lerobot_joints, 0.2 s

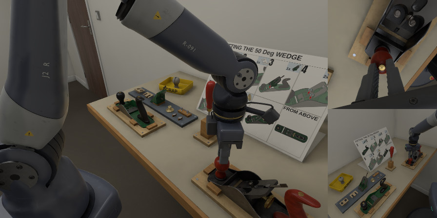R joints 53 31 97 1 52 -162, 305 -326 93, 1 1 -100, -95 -31 -1, 15. Torso joints 524. Base. Camera -90 -360 464, 77 37 -51, 40 -92 -7
{"j1.pos": 53.3, "j2.pos": 30.9, "j3.pos": 97.1, "j4.pos": 0.6, "j5.pos": 52.1, "j6.pos": -161.7, "grip.pos": 14, "t1.pos": 523.6, "forward.pos": 0.0, "left.pos": 0.0, "turn_left.pos": 0.0}

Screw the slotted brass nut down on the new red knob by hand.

{"j1.pos": 53.3, "j2.pos": 30.9, "j3.pos": 97.1, "j4.pos": 0.6, "j5.pos": 52.0, "j6.pos": -164.3, "grip.pos": 14, "t1.pos": 523.6, "forward.pos": 0.0, "left.pos": 0.0, "turn_left.pos": 0.0}
